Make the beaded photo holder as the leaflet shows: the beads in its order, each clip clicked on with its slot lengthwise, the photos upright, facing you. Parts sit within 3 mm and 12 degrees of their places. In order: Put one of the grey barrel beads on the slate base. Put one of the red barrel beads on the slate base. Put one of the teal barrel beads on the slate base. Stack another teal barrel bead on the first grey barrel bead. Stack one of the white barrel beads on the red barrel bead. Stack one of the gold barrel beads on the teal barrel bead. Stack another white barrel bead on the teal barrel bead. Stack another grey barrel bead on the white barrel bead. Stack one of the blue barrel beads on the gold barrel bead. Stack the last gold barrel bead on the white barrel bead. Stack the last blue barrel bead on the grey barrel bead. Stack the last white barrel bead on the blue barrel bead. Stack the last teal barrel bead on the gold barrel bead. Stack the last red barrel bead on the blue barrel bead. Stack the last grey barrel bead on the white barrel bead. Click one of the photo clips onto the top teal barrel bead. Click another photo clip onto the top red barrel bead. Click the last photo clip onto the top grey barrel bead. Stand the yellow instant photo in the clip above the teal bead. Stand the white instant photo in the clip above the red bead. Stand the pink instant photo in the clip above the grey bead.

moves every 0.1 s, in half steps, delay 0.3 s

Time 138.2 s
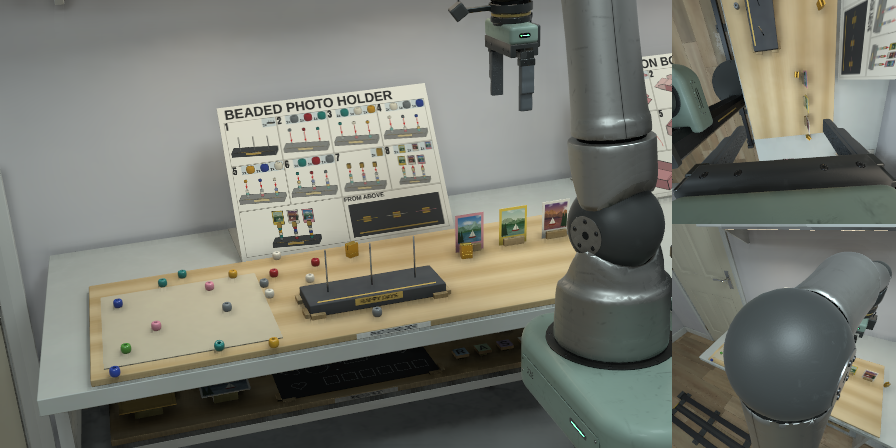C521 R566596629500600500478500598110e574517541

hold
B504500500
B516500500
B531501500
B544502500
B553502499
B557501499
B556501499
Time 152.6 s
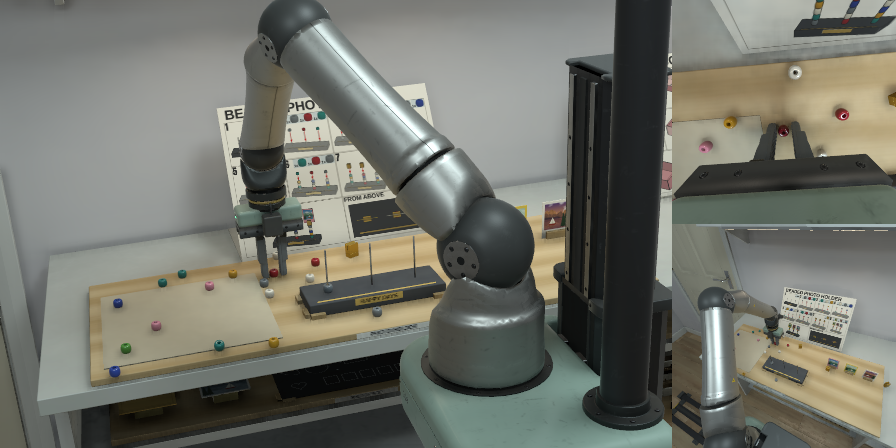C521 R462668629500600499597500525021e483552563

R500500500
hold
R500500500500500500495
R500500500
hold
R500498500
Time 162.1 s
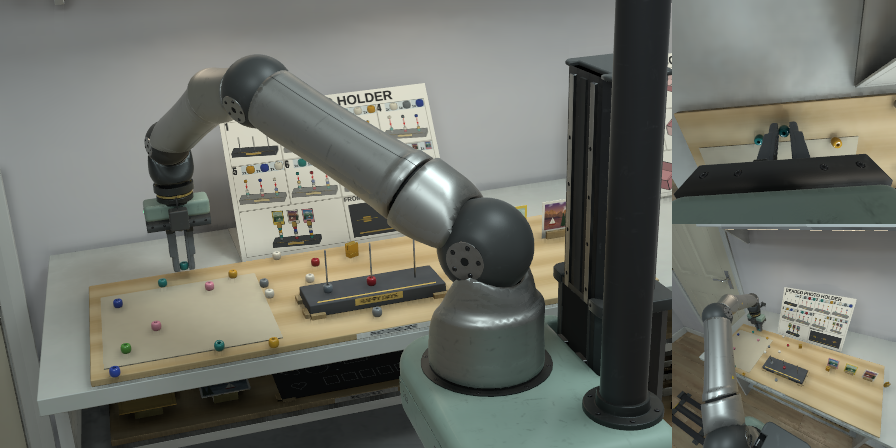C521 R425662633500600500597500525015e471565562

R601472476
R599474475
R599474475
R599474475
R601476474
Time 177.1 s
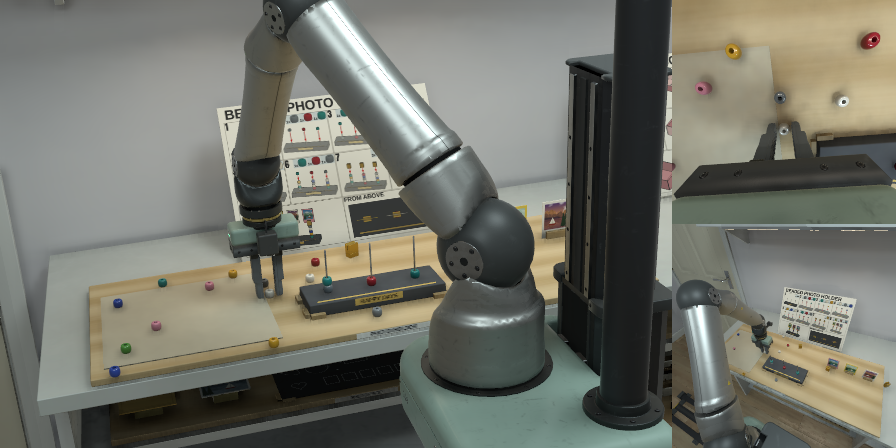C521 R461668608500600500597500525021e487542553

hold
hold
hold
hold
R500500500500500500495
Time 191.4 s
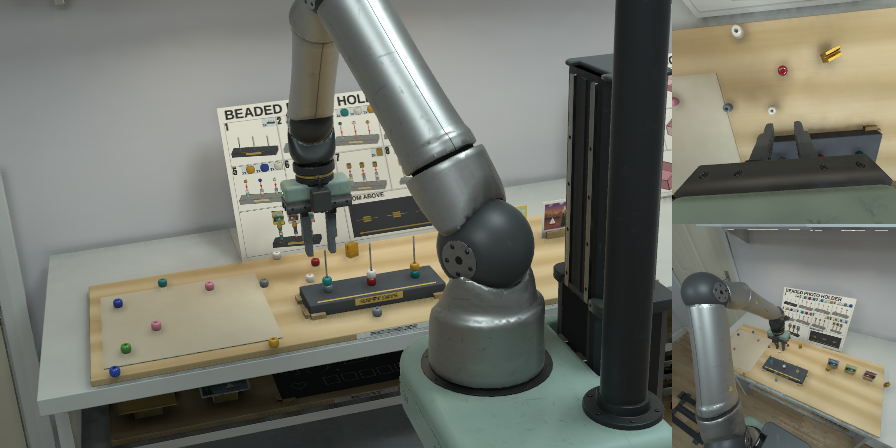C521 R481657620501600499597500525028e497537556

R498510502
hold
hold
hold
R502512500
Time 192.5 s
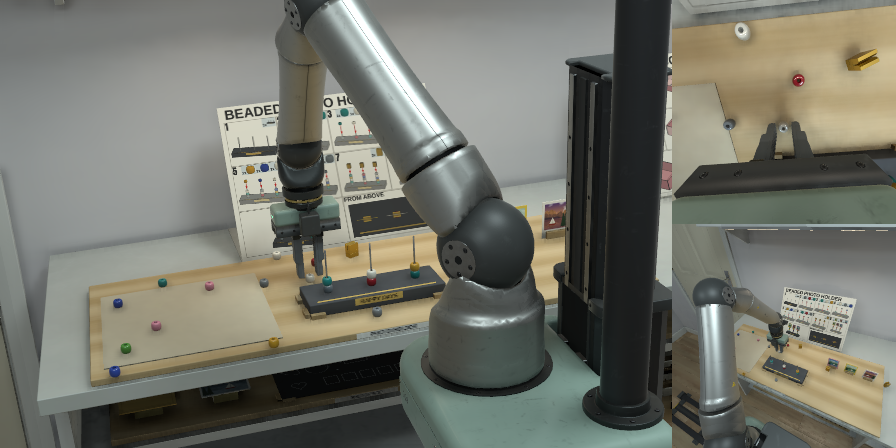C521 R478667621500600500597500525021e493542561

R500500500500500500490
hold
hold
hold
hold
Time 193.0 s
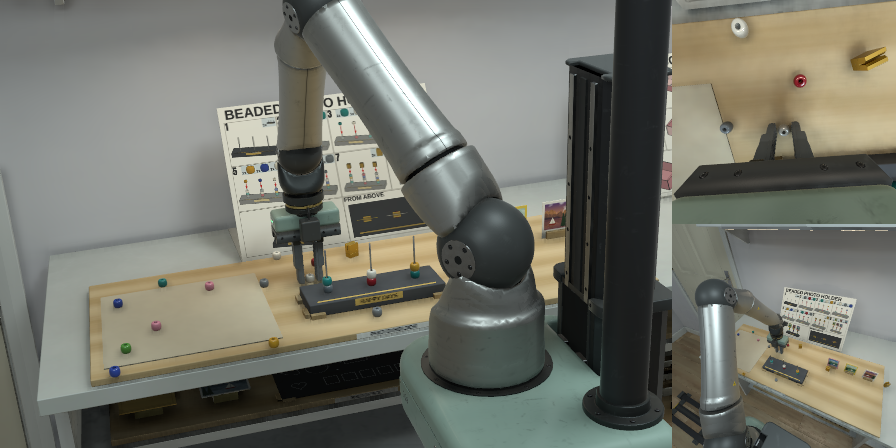C521 R478668621500600500597500525015e493543561

R500500500500500500495
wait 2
R500488498
R501474496
R505454485
R510438469
R518428453
R522430443
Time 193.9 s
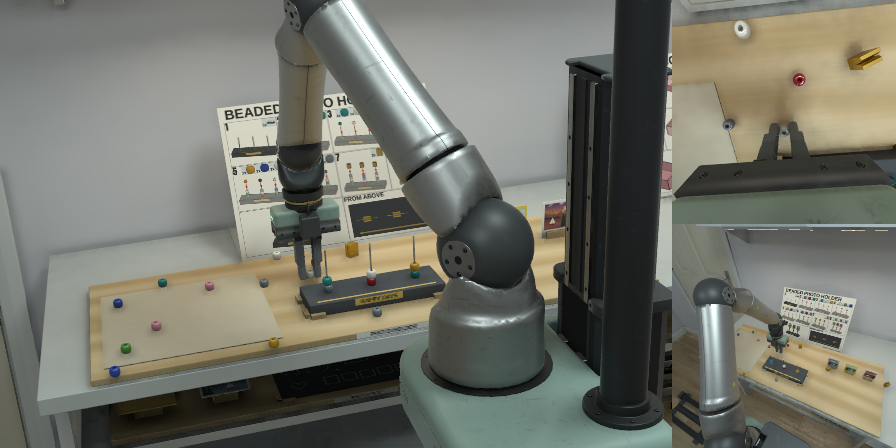C521 R478664620500600500597500525015e495539558

R523434439
R520442441
R519456449
R515472456
R510492469
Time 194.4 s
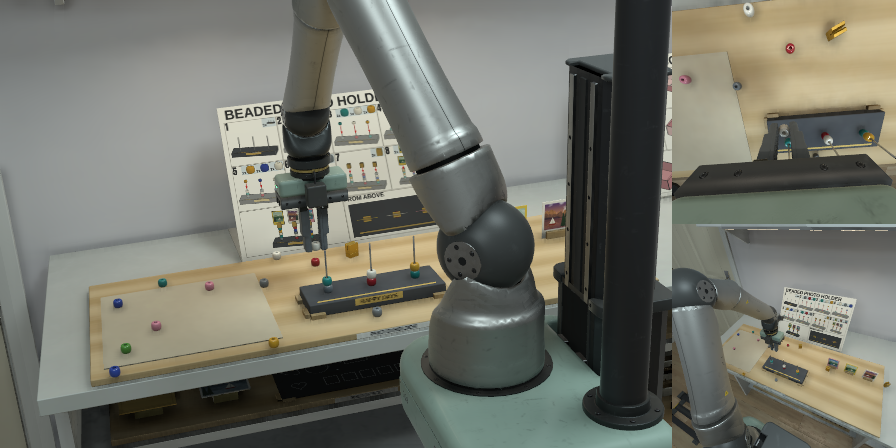C521 R483645606500600500597500525015e506525540

R505504485
R501506494
R500502498
hold
hold
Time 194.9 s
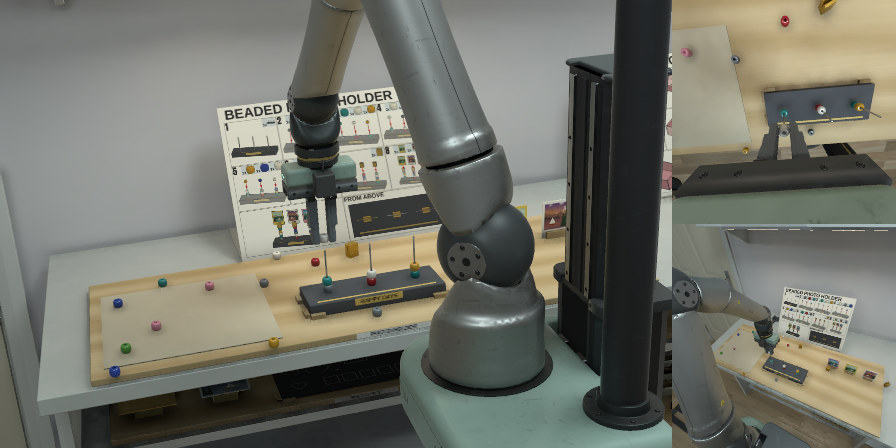C521 R486641598500600500597500525015e511522535

R500510500
R500520500
R500526500
R500532500
R500544500
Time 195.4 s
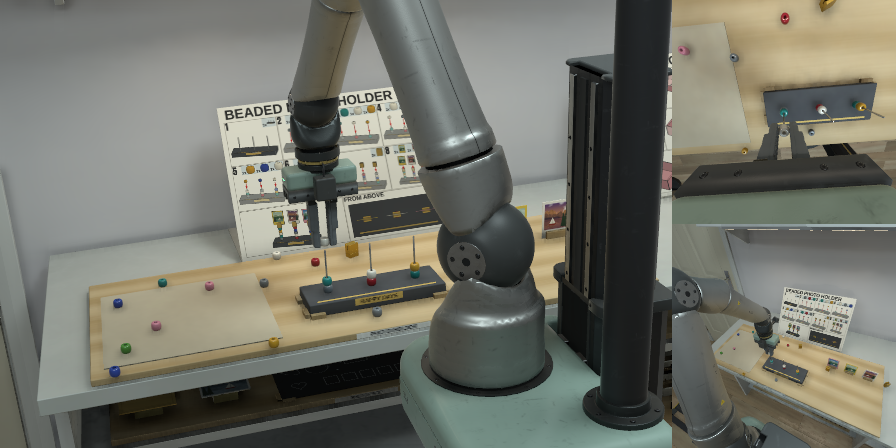C521 R486643598500600500597500525015e510523536

R500552500
R500542500
R500526500
R500512500
R500504500
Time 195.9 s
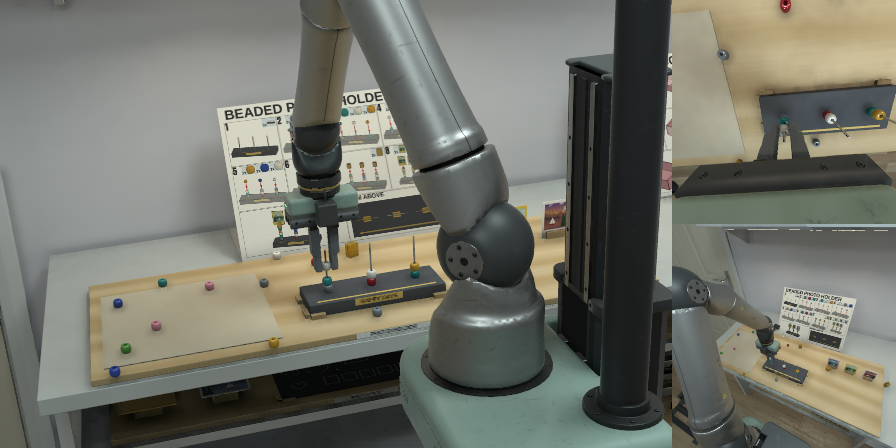C521 R486655598500600500597500525015e504527542

hold
hold
hold
R500500500500500500513
hold
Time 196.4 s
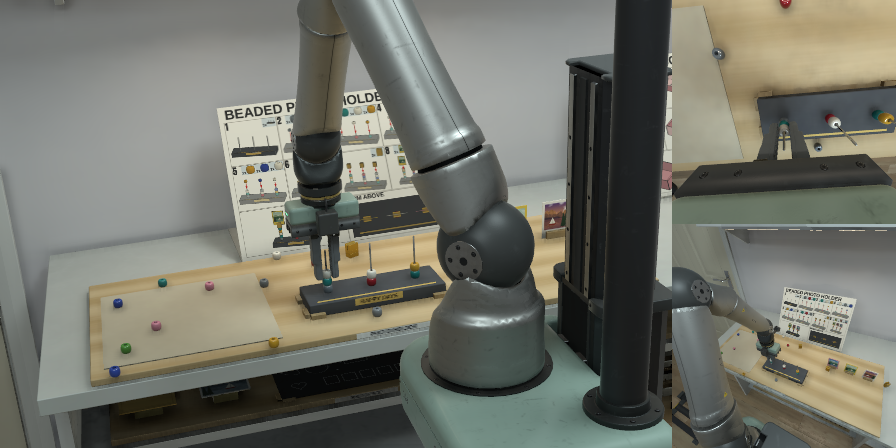C521 R486656598500600500597500525015e503527543

hold
hold
R500494500
R500484500
R500464500
R500442502
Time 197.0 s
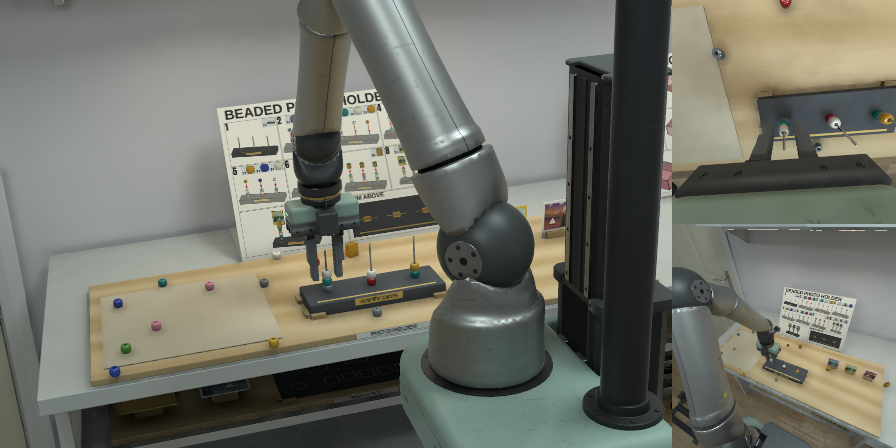C521 R486656598500600500597500525028e504527543

R493436507
R479448514
R461476529
R444508544
R433534549
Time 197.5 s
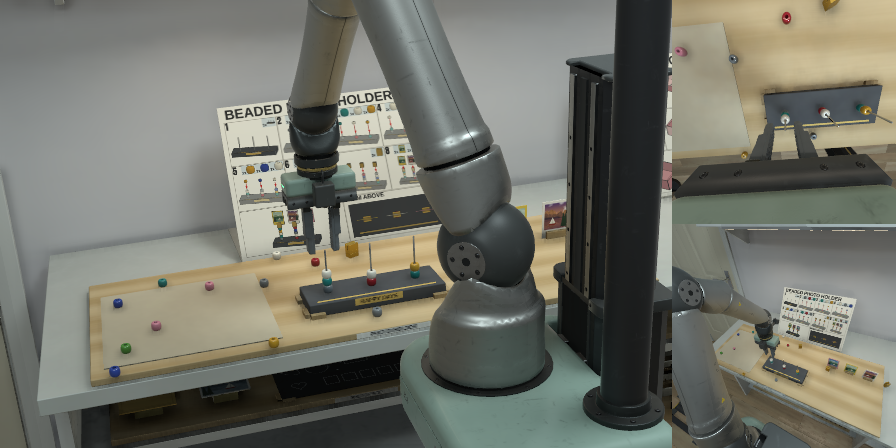C521 R484642599500600500597500525028e509523536

R430546551
R433548549
R437550546
R450548537
R464546527
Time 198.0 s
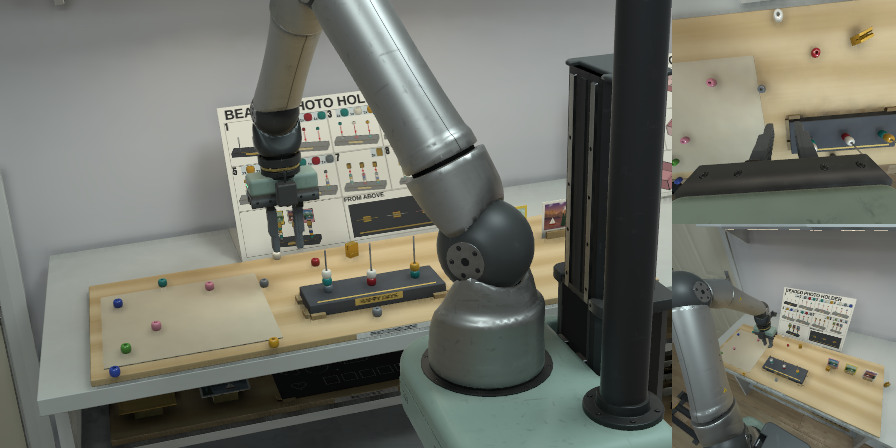C521 R467650612501600499597500525028e494534548

R478536516
R490526508
R497514504
hold
hold
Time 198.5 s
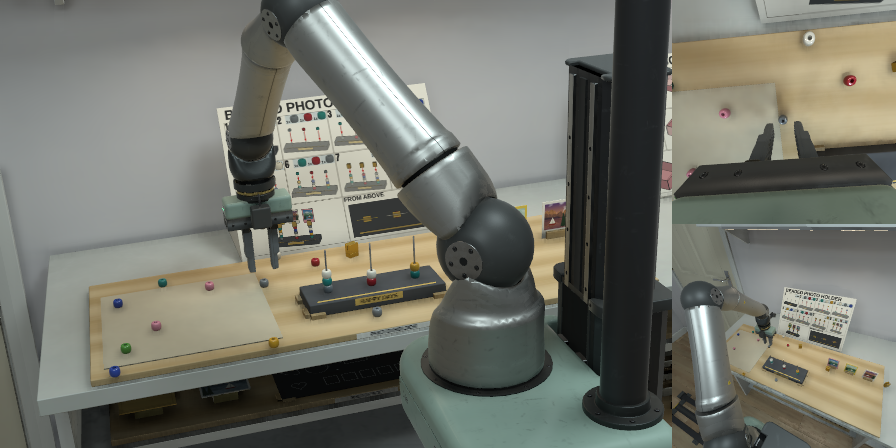C521 R458661619500600500597500525028e486544555

hold
R498514500
R498528500500500500493
R500530500
R502524500
R500514500
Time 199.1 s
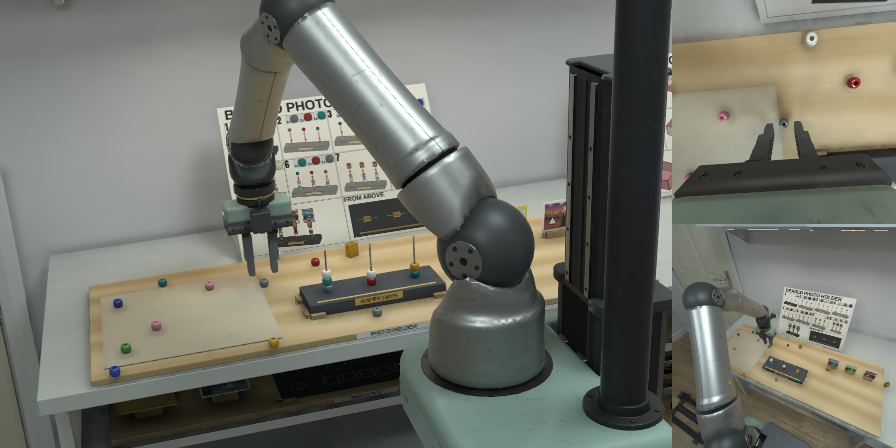C521 R458664619500600500597500525028e484546557

hold
hold
R502500500500500500490
hold
hold
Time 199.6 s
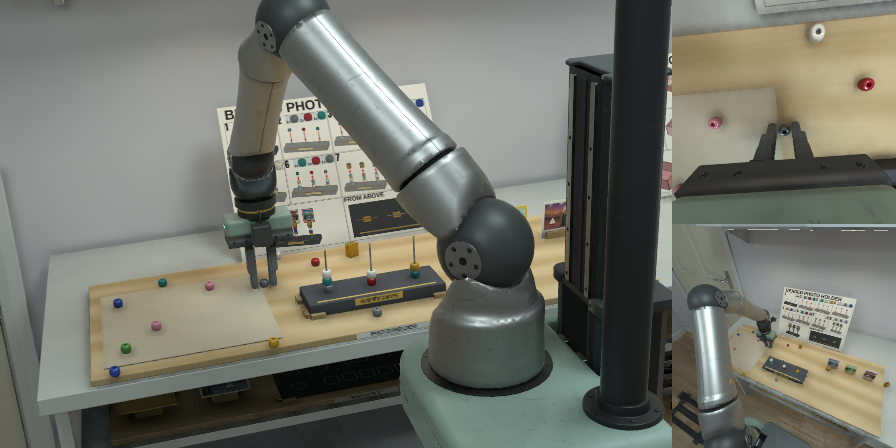C521 R458668619500600500597500525021e484547558

hold
R500500500500500500495
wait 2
R500486500
R507468497
R531450490
R555440481
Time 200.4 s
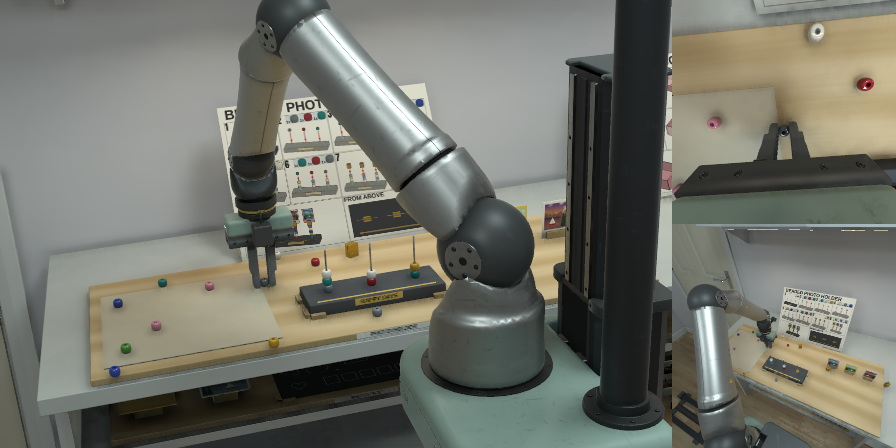C521 R458668619500600500597500525016e484547557

R575438473
R588442469
R592446468
R593448466
R593452466
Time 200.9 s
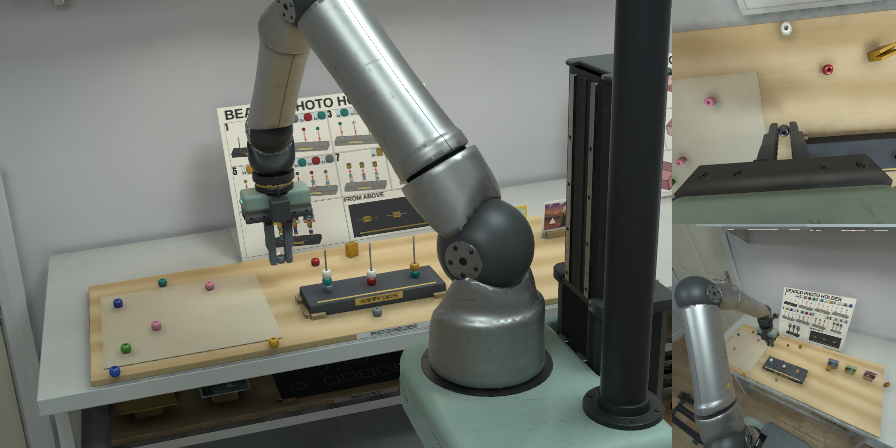C521 R472653614500600500597500525016e497533549

R592460468
R579474473
R564488478
R542504486
R522512492
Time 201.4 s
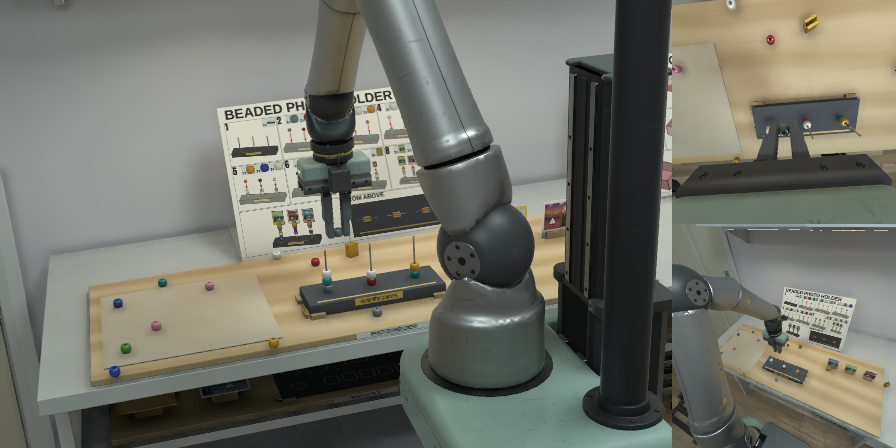C521 R497640605499600500597501525016e515522538

R509508498
hold
hold
hold
R500510500
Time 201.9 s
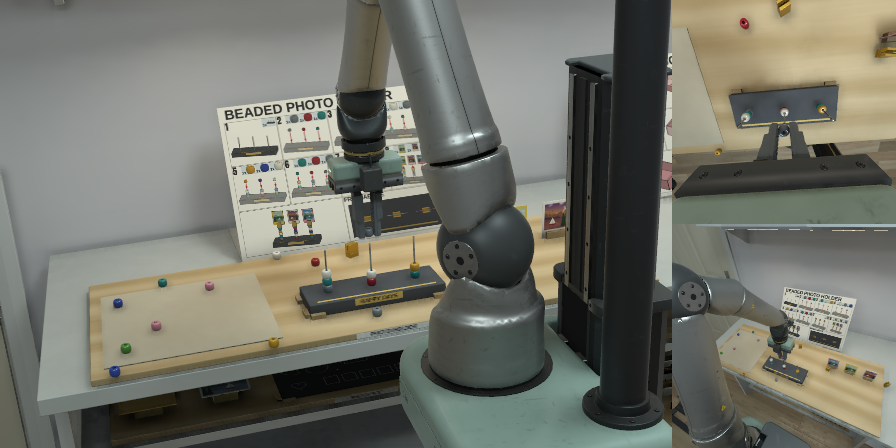C521 R505641602500600500597500525016e518521537

R500522500
R500528500
R500532500
R500542500
R500552500
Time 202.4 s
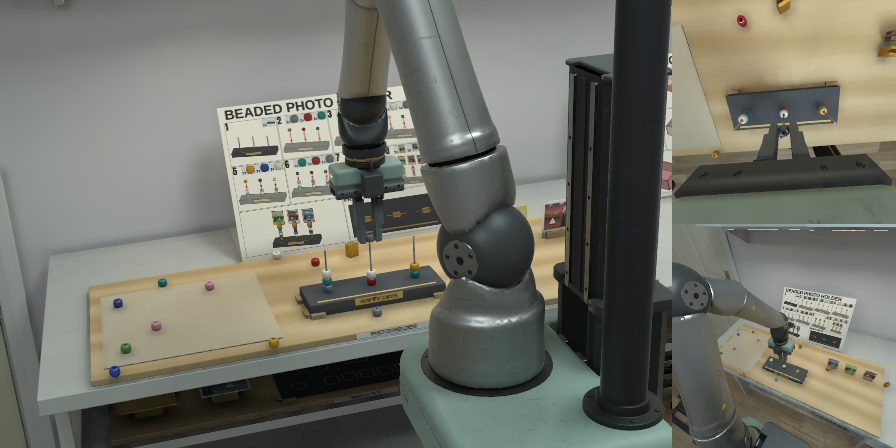C521 R505645602500600500597500525016e515522539

R500544500
R500528500
R500512500
hold
hold
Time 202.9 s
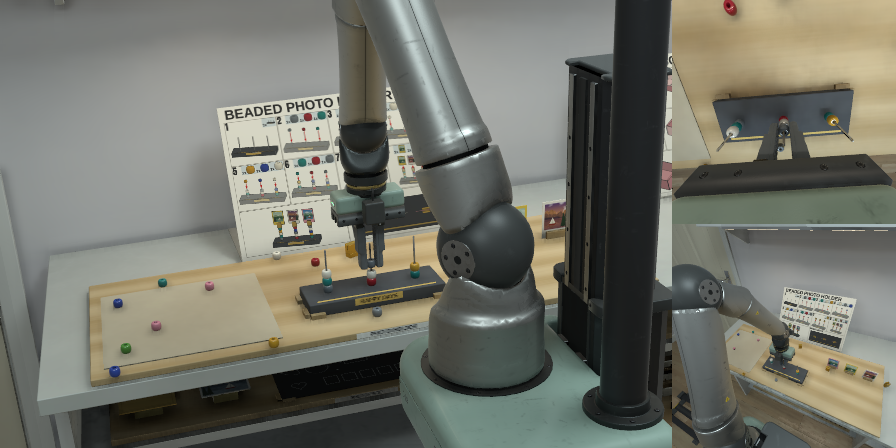C521 R505656602500600500597500525016e510526546

hold
R500500500500500500513
hold
hold
hold
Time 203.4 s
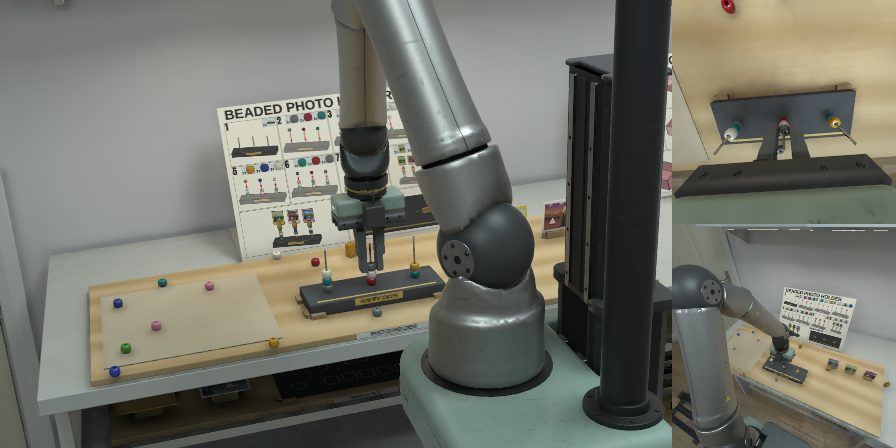C521 R505656602500600500597500525029e510526547

R500498500
R500486500
R500470500
R498446500
R492430500
R467440499
R440460502
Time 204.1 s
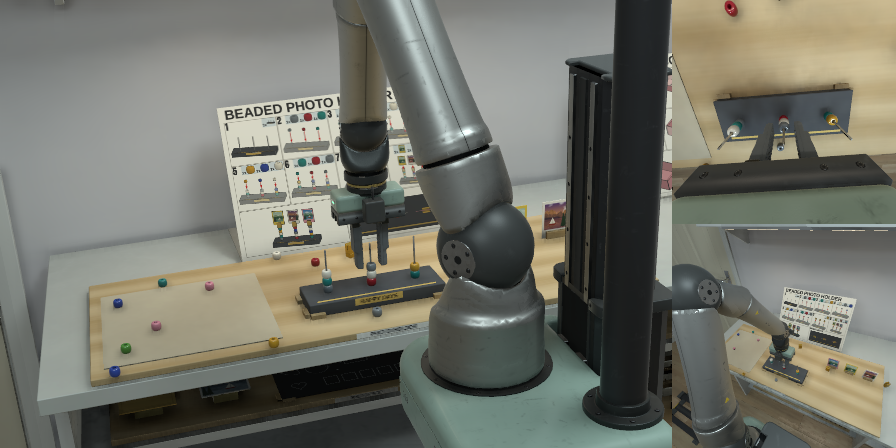C521 R505651602500600500597500525029e513524542

R414482503500500500500
R399494504
R393506503
R391512502
R393516503
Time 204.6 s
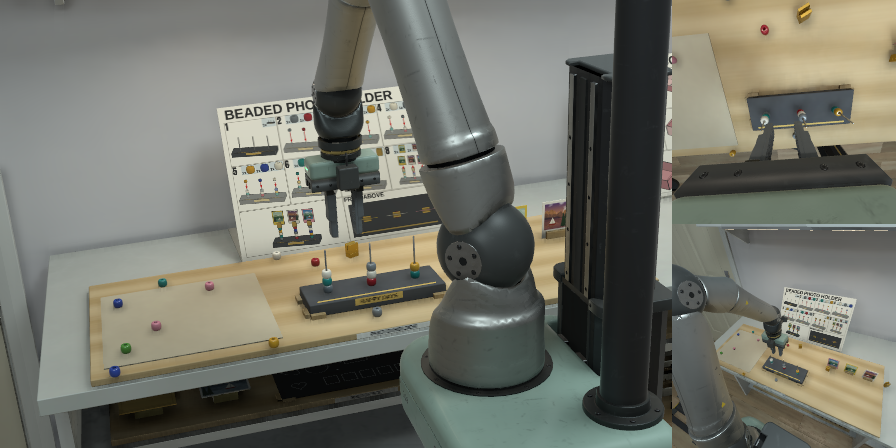C521 R490640603500600500597500525029e510523537

R393516503
R395518503
R393518503
R393520503
R395520503
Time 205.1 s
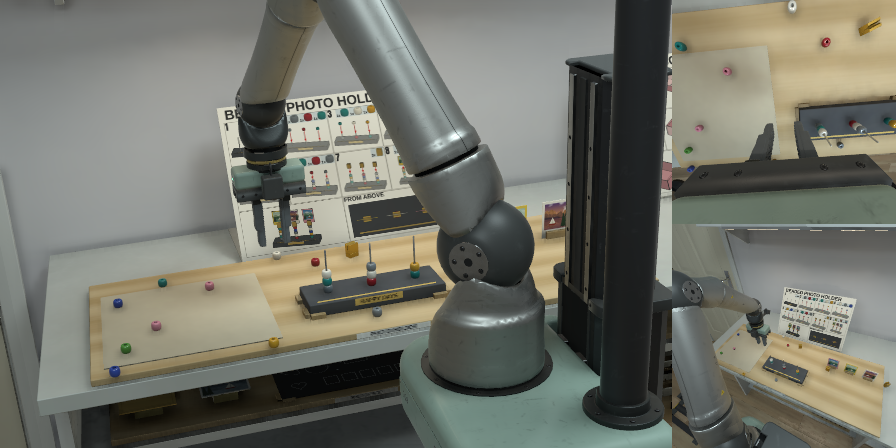C521 R460643604500600500597500525029e494531541

R397522503
R393524503
R395524503
R397524503
R399524504
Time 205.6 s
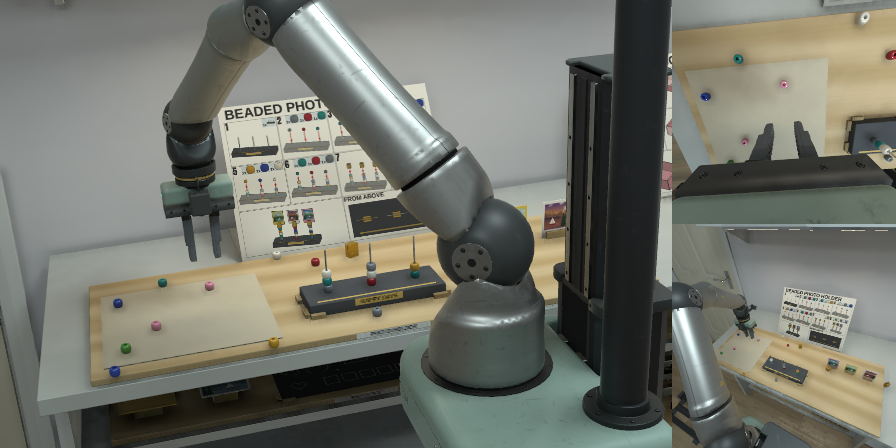C521 R431649604500600500597500525029e477545544

R403526503
R422530502
R445530501
R469526502
R487520502
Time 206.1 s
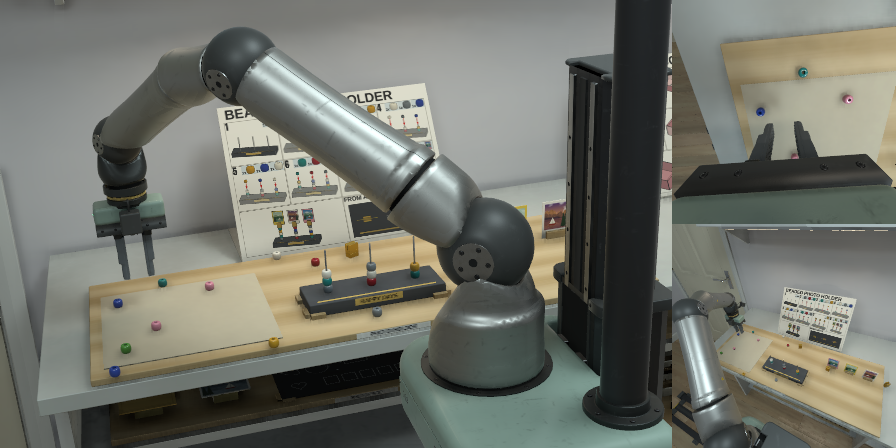C521 R404656605500600500597500525029e463564548

R496512501
hold
hold
hold
R500512500
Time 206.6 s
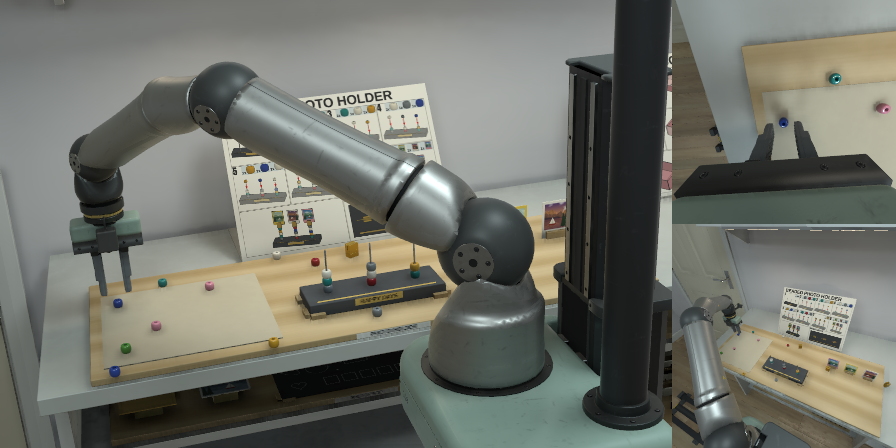C521 R397661606500600500597500525029e461570550

R500526500500500500493
R502530500
R502526500
R500514500
hold
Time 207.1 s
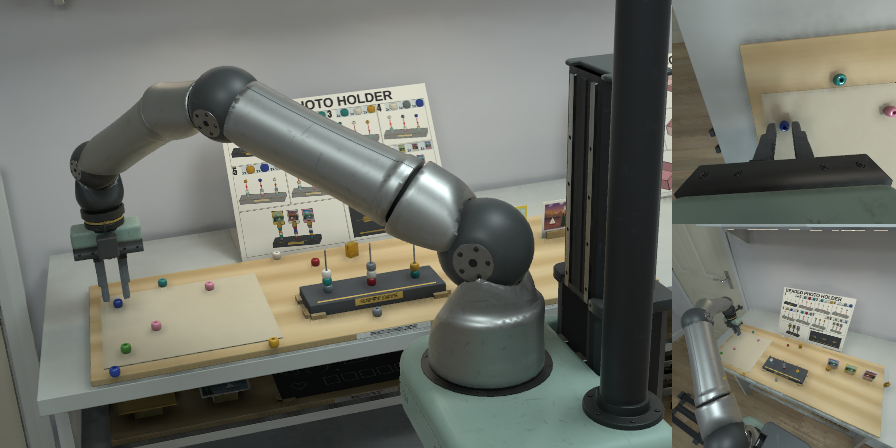C521 R398665606500600500597500525022e460572550

hold
R500500500500500500490
hold
hold
hold
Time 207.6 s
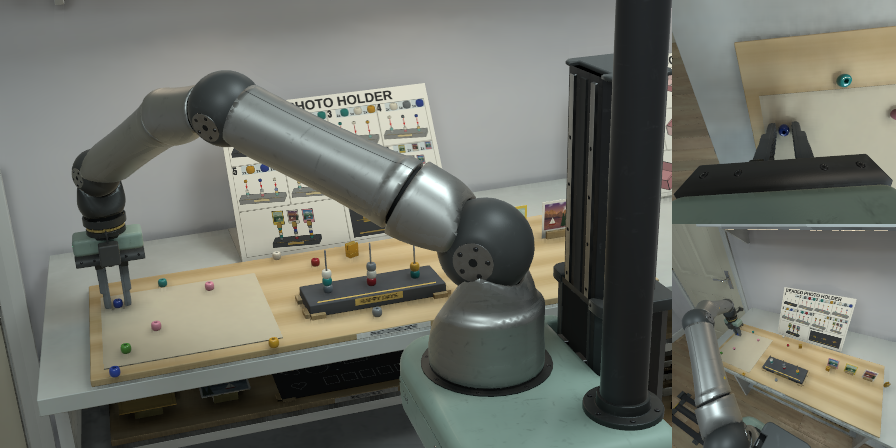C521 R397667606500600500597500525020e460573550

hold
R500500500500500500495
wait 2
R502486500
R510470500
R537460499
R567460502
R589464502
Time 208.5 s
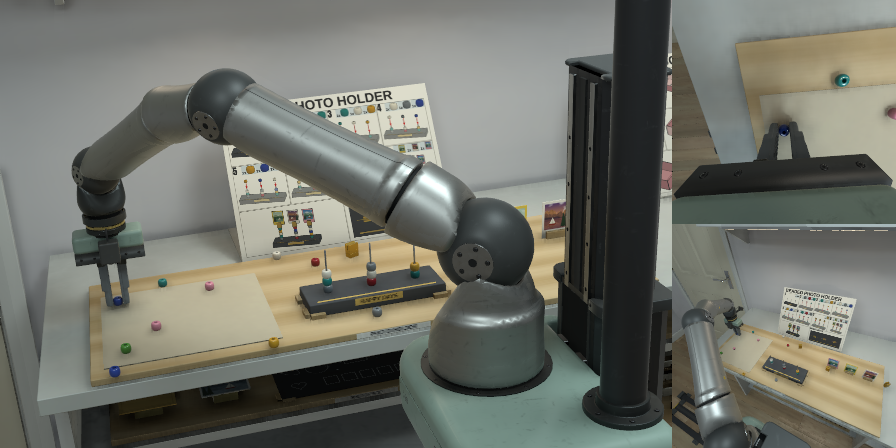C521 R398664606500600500597500525016e461570550

R602470501
R608472502
R610472502
R610474502
R608476502
